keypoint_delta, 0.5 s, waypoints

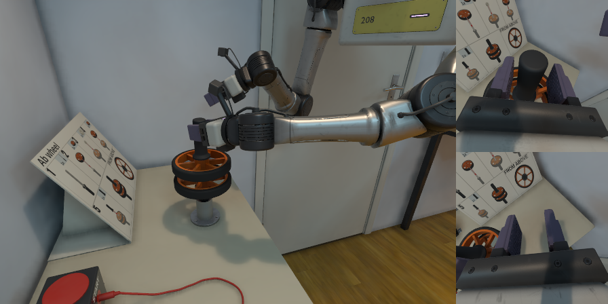R -50 151 761, -84 50 21, 25 0 97, 36. L -69 197 588, -72 19 67, 68 0 73, 50. Base. Camera 475, -1 40 91, 100 1 0

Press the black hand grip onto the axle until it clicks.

L516496484504499503498499496 B500500500
